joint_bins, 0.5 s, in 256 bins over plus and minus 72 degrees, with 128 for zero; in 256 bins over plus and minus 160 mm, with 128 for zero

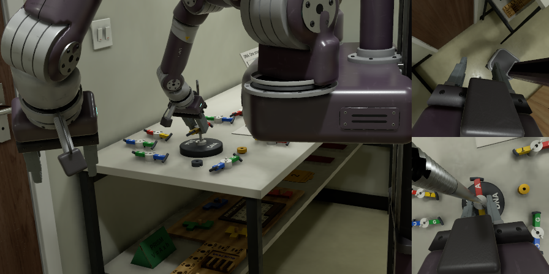R joints 37 87 -3 66 110 -37 -50, 416 -608 877, -16 -58 -80, -96 27 -1, 29. L joints 49 -1 67 78 -139 -60 39, 348 329 1098, 27 -54 -80, -89 -45 0, 60. Torso joints 860. Base. Camera -21 986 1350, 24 -93 -29, -97 -24 -6

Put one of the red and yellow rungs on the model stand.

128 137 127 119 129 128 126 53 128 128 128 128 128 128 128 162 128 128 128 128
